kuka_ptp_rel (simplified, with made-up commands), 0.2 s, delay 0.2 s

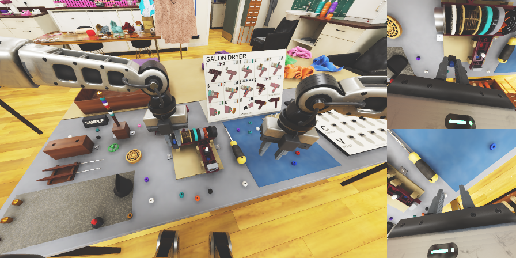R joints 108 61 -114 127 -88 78 78, 345 -230 111, 0 0 -100, -25 -97 0, 37. L joints 103 32 -107 111 -78 71 78, 376 70 119, -7 -12 -99, 5 -99 12, 18. Torso joints 385. Base. Head 1 47. Camera 120 2 455, 68 2 -73, 2 -100 0

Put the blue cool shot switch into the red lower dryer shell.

R: PTP_REL {A1 0.00, A2 -0.05, A3 0.01, A4 -0.01, A5 0.01, A6 0.01, A7 0.03}
L: PTP_REL {A1 -1.62, A2 -7.24, A3 -0.37, A4 -4.85, A5 -0.08, A6 -2.00, A7 6.54}
L: GRIP(0.1)
